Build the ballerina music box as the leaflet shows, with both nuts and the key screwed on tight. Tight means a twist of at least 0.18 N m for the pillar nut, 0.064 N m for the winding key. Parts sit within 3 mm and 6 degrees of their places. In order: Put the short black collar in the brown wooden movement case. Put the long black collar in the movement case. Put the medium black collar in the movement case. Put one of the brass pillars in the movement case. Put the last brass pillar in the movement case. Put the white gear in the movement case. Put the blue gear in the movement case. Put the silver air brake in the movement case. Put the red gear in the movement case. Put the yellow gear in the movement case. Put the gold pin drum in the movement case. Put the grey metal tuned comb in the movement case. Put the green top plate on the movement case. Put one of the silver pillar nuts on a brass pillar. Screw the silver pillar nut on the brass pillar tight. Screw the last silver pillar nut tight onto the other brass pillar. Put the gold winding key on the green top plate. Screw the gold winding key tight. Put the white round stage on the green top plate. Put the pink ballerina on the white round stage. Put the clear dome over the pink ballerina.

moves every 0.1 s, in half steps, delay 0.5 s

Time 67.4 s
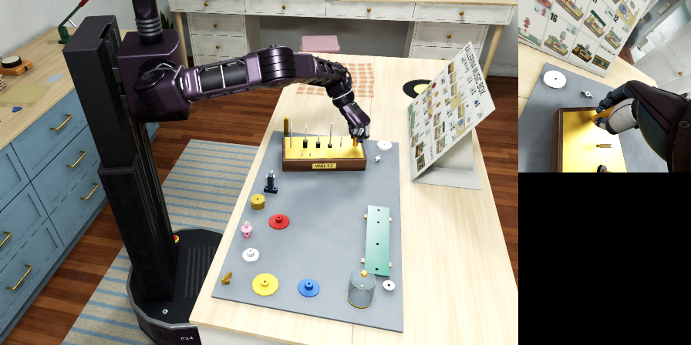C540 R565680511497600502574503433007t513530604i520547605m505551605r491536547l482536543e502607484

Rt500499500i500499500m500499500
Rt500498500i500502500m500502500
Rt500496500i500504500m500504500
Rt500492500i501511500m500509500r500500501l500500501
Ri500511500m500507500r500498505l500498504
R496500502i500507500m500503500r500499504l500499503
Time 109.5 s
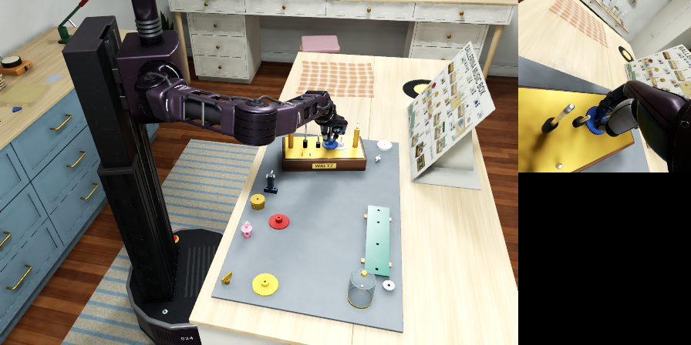C540 R545681512500600500567500574012t512525604i520547605m505550606r492536547l482535543e489618444

Rt500501500r500499503l501499503
Rr500500503
R494490504r500500502
R496470504l500500501
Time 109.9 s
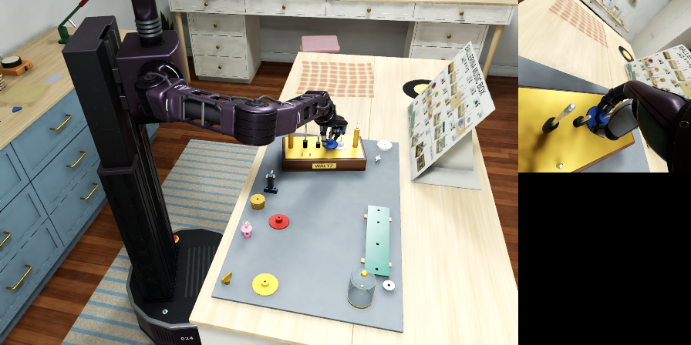C540 R545681512500600500567500574030t513518604i520559605m505561605r492536550l482534546e489619444

R496444504l500500501
R496422504r500499501
R506418502500504500500
R524428500500512500500e503472510
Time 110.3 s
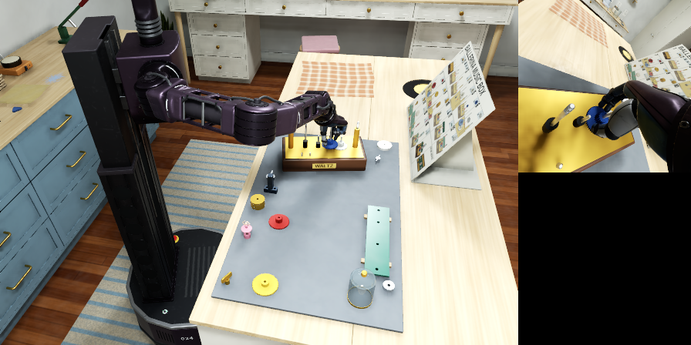C540 R545680512500600500567500574029t512519604i520560606m506560605r492535554l482533549e489618444

R546452495500520500500e510476521
R565480493500530500500e520492532
R575498492498536500500
R577506490498538500500
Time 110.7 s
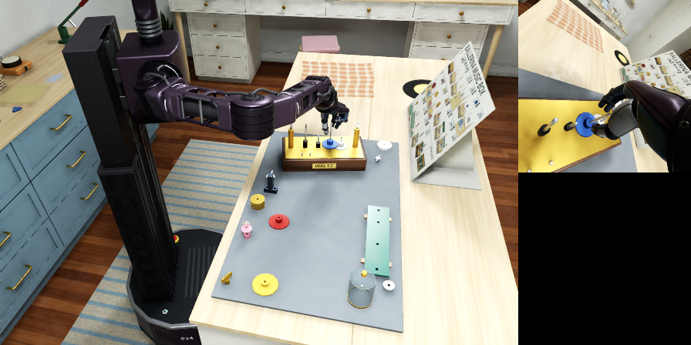C540 R546666512500600500568499573029t512519604i520560606m506560605r492534555l482533550e488612443

R577506490500536500500
R575506490500536498500
R569516491498536498500
R559532492498532498500
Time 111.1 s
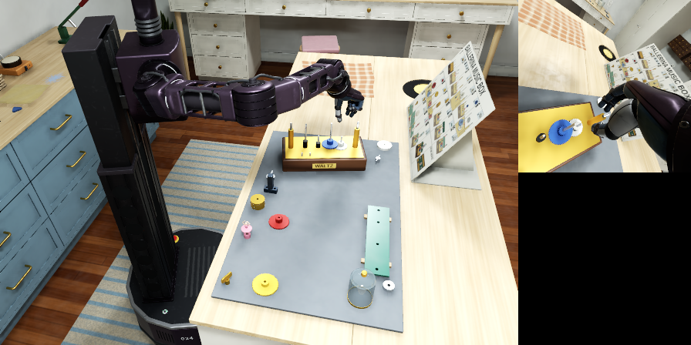C540 R559660510500600500581500559029t512519604i520560606m506560605r492534555l482533550e491608450

R540558495498524498500e524538550
R518586499
R502598502
R494596502
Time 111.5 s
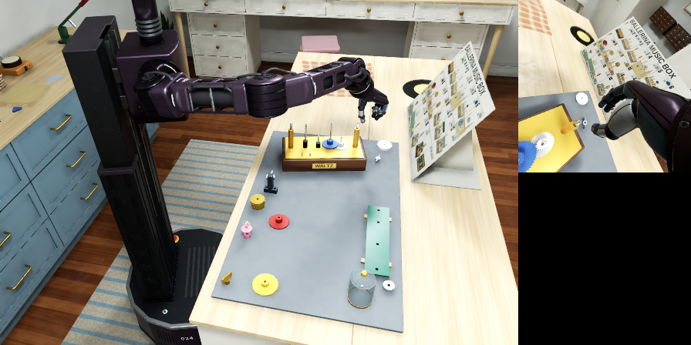C540 R575661507499600501593501537029t513519604i520560606m506560605r492534555l482533550e497610460

R492578501
R492556503500500500500
R492532503
hold
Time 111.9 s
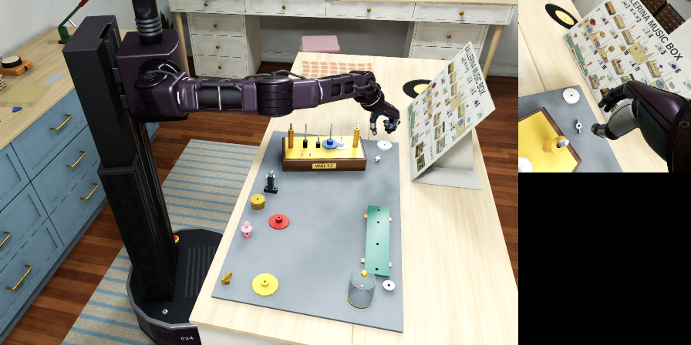C540 R582676506499600500596501527029t513519604i520560606m506560605r492534555l482533550e501618467

hold
hold
hold
hold
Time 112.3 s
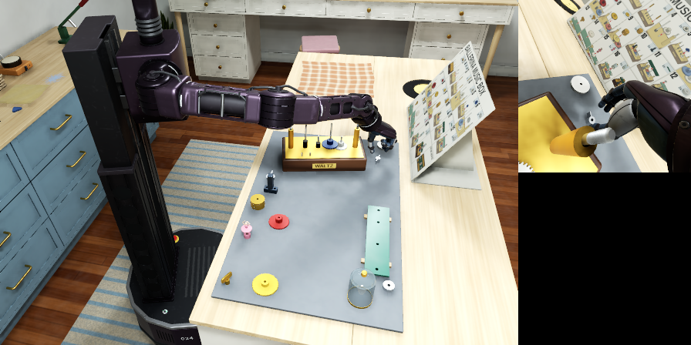C540 R582689506499600500596501527029t513519604i520560606m506560605r492534555l482533550e501626469

R494498502
hold
hold
hold
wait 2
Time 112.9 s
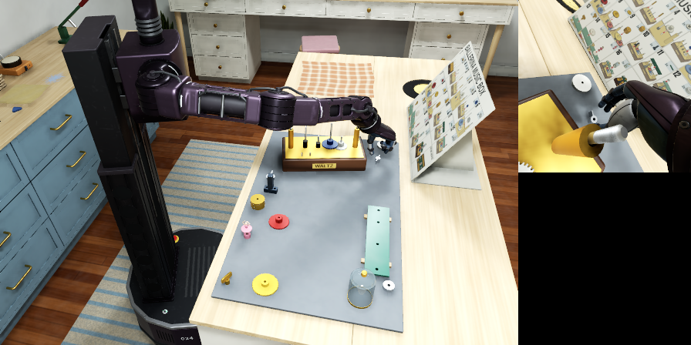C540 R582689506499600500596501527029t513519604i520560606m506560605r492534555l482533550e501626469

hold
R490514503500508500500
R490530503500516500500
R490536503498514500500
R490532503
R490520501
hold
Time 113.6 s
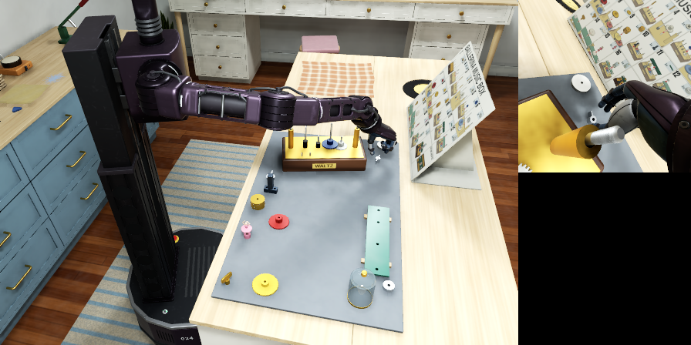C540 R582689506499600500596501526029t513519604i520560606m506560605r492534555l482533550e501626469

hold
hold
R492498503t500505500i500494500m500495500
hold
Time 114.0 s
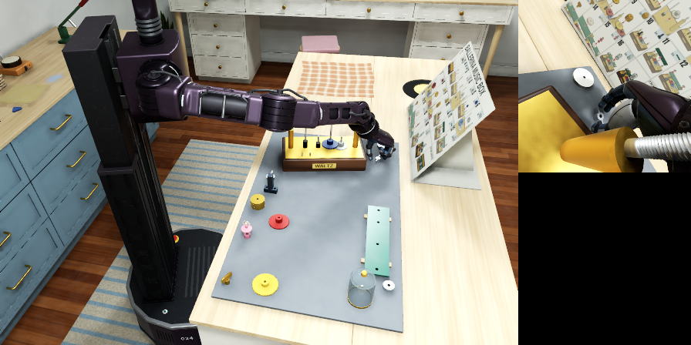C540 R581696506499600500598501519029t513519604i520560606m506560605r492534555l482533550e502630471

Ri500493500m500495500
Rt500504500i500493500m500495500
Ri500493499m500495500
Rt500504500i500493499m500495500
Rt500504500i500494500m500495500
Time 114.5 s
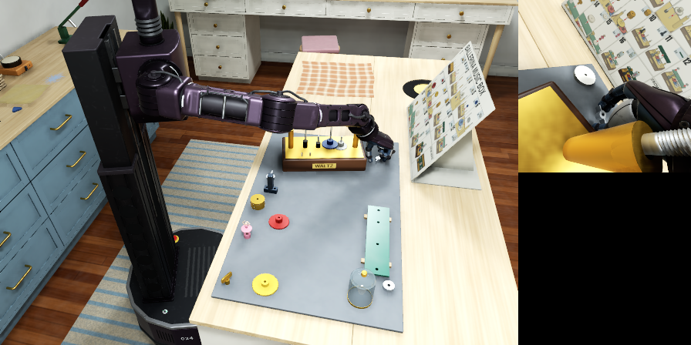C540 R581696506499600500598501519024t513521604i520557606m506558605r492534555l482533550e502630471

Rt500501500i499498500m500495500
Rt500499500i499501500m500495500
Ri499501499m500495500
Rt501505499i499496499m500499499
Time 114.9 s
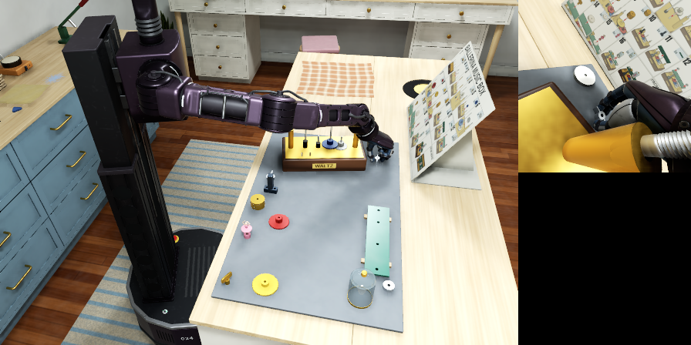C540 R582696506499600500598501519012t513525604i520549605m506551605r492534555l482533550e502630471

Rt501512497i499493498m499498498r500500499l500500499
Rr500500497l501500498
Rt501512497m500497498
Ri499493498m500496498r500500498l501500498
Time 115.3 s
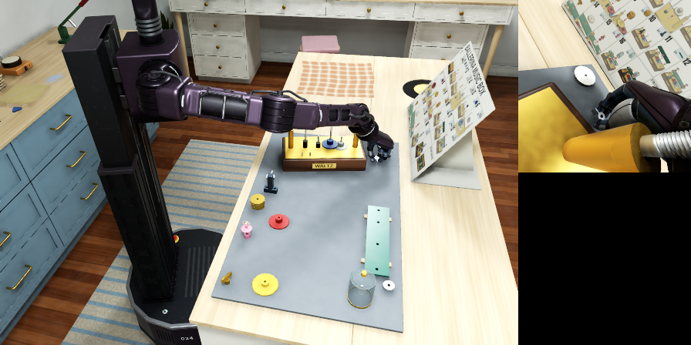C540 R582696506499600500598501519009t512525605i520547606m506546606r492534555l482533550e502630471

Rr500500498l500500498
Rt502511496i498493497r500500498l500500498
Rr500500498l500500498
R492488501t502512496i498493497r500500498e502498504
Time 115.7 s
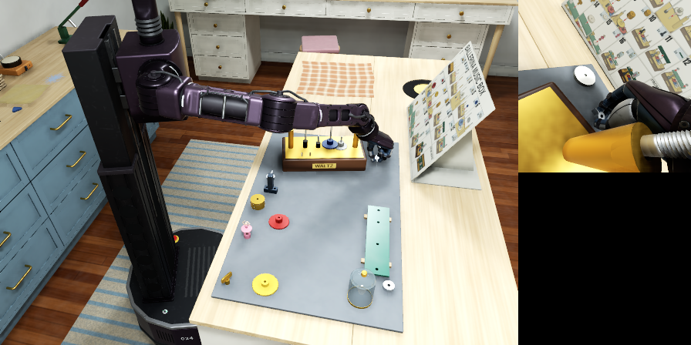C540 R581696506499600500598501519006t512527604i520546606m505546605r492534553l482533548e502630471

R492468501i498492497m500495498r500500498l500501498e498482498
R492442503r500501498
R492418503
R492400503t502513496l500501499
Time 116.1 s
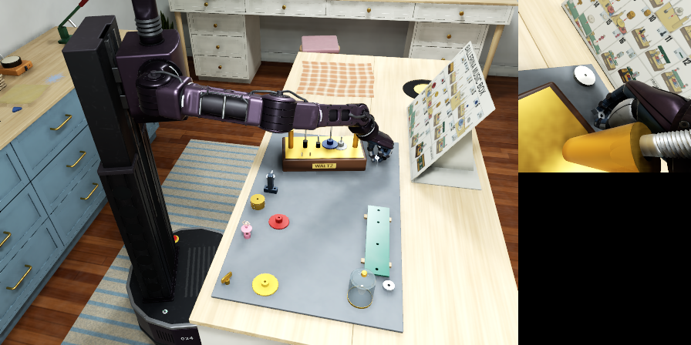C540 R582696506499600500598501519006t512528604i521546606m505546605r492533551l482533546e502630471

R492394503i497491497r499501499
R490396503500502500500e494456496
R482406505500506500500t502514495m499494497e492454495
R473428506500514500500i498490496r500501499e490456495
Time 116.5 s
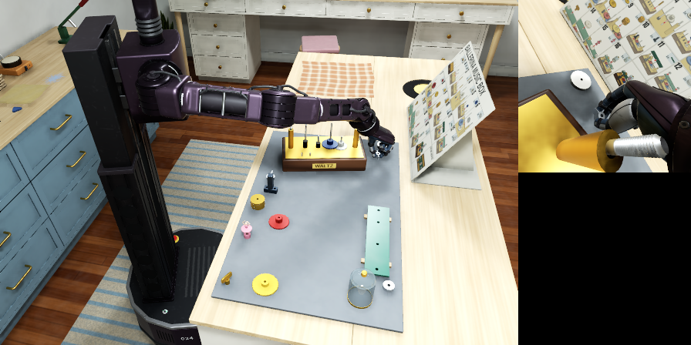C540 R582688506499600500598501519006t512528604i521546606m506546605r492534548l482534544e501622469

R469460506500526500500e494470500
R467486506500536500500
R463496507500538500500
R461500509500538500500
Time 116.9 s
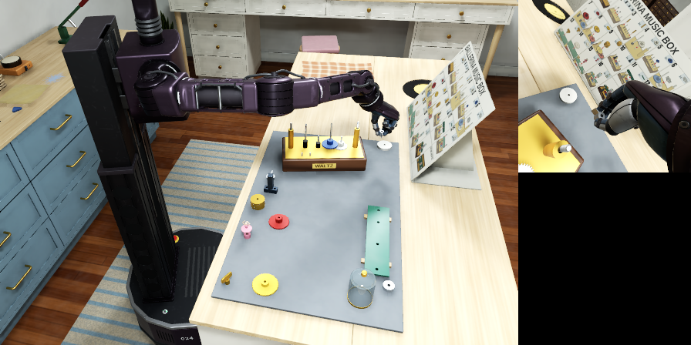C540 R581666506500600500598500518006t512528604i520546606m506546605r491535547l482535543e499611467

R459500509498538500500
R459502509498538502500
R457500509500538500500
R459500509500538500500
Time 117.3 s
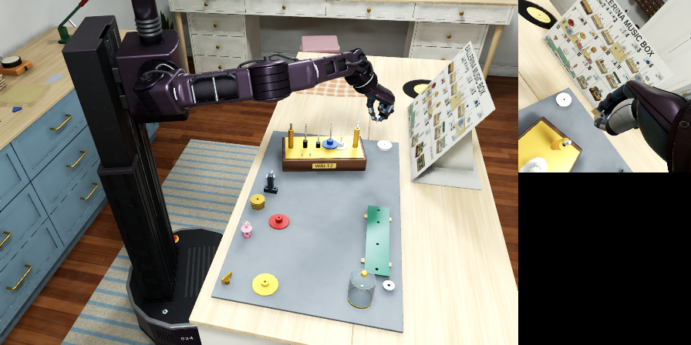C540 R576659507500600501600500498005t512528604i520546606m505546605r491536547l482535543e497603466

R459502509500538502500e501486520
R459502509500538502500e500478528
R461502509498538500500e498476530
R463504507498538500500e497478534
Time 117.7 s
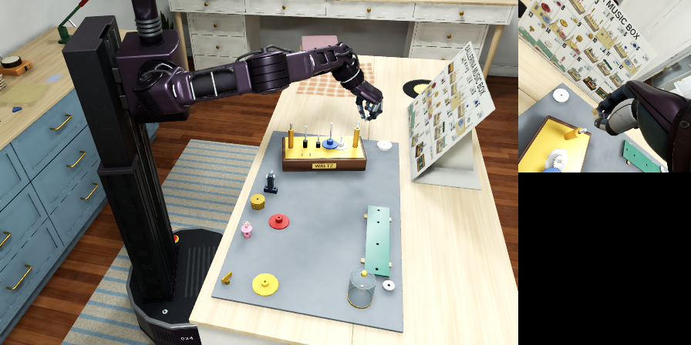C540 R568658508500600500596500471005t512528604i520546606m505546605r491536547l482535543e497600468

R467510508500538502500e499484536
R471528508500530502500t503514495i497489495r500501500e504496532
R477556506500516500500e510516521
R482568505500506500500e514532507
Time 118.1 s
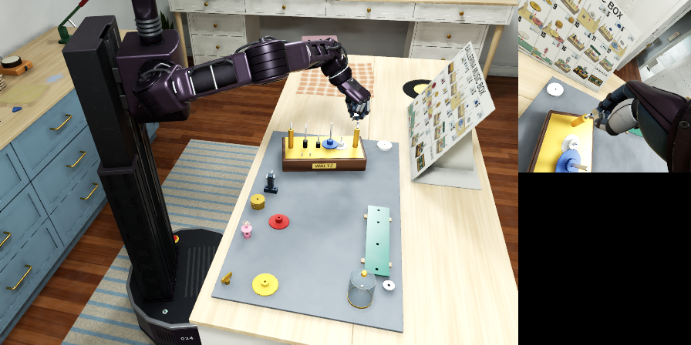C540 R560659510500600500584500446005t512528604i520546606m505546605r491536547l482535543e496594474

R490556501e514534499
R496536502
hold
hold
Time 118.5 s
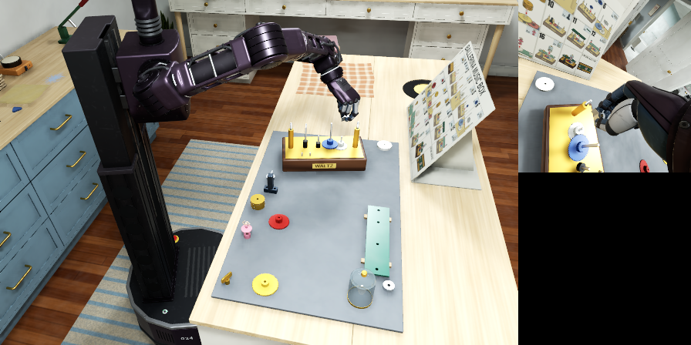C540 R554663511500600500569500428005t512528604i520545606m505545605r492536547l482535543e497592482

R496500502
hold
Rt504515496m500496498
hold
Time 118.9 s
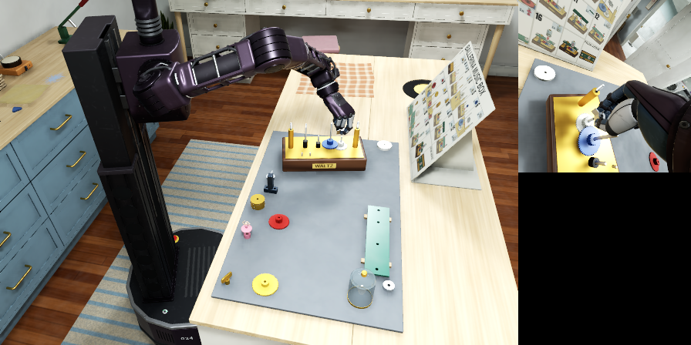C540 R553673511500600500568500427005t512528604i520545605m505545605r492536547l482535543e498596483

hold
hold
hold
hold
hold
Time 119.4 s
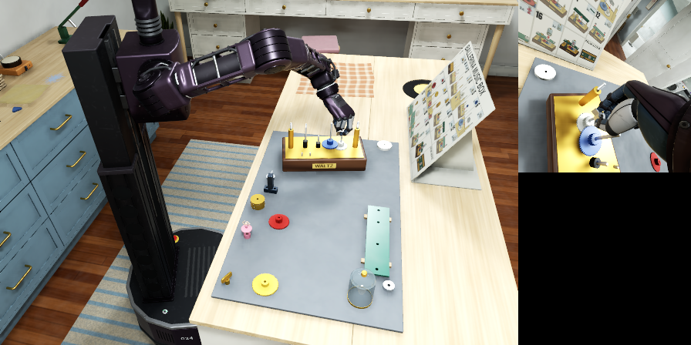C540 R553673511500600500568500427005t512527604i520545605m505545605r492536547l482535543e498596483

hold
R498504502
R500508500
R498510500
R498512502
R496512504
R496512504
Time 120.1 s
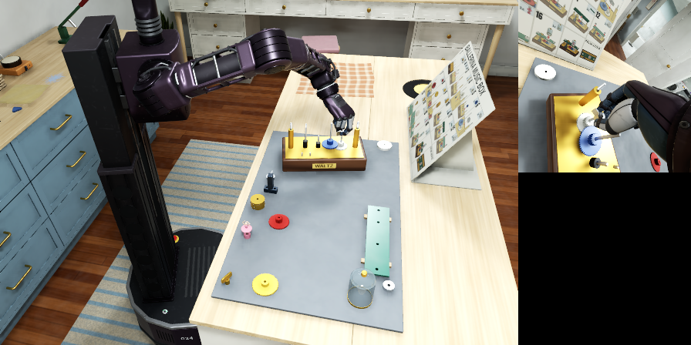C540 R553673511500600500568500427006t512527605i520545605m505545605r492536547l482535543e498596483

R496512502
hold
hold
hold
